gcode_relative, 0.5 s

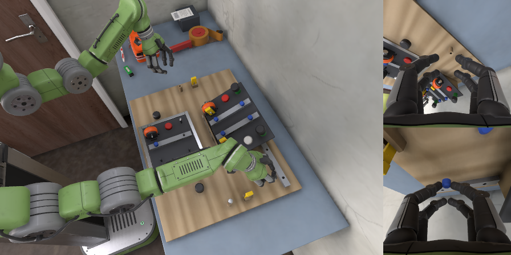R 751 -249 73, 57 -16 -81, 28 96 0, 14, tips 19 -16 147, 18 14 146, -18 8 144, -18 -8 144. L 552 299 167, 20 -24 -95, 78 62 0, 31, tips 18 23 146, 18 -24 147, -18 -23 147, -18 23 147. Base. Camera 467 -405 856, 11 48 -87, 93 -35 -8

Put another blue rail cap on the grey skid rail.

T1 G91 G1 X-55.4 Y71.1 Z60.2 A-0.1 B-0.2 C8.8 S0.0
T1 M100 (thumb) -0.6 2.9 -0.9
T1 M100 (index) 1.0 -5.1 -1.5
T1 M100 (middle) 0.0 -4.3 -1.6
T1 M100 (ring) 0.0 4.9 -2.0
T2 G91 G1 X-0.3 Y-0.2 Z0.2 A0.0 B0.0 C0.0 S30.3
